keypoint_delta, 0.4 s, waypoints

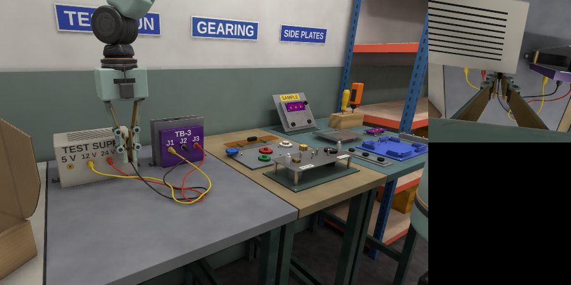R -241 275 710, 1 100 0, 86 0 51, 11. Base. Camera 355, 0 31 95, 100 -1 0

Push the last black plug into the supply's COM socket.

R494500511507500506489500496 B500500501
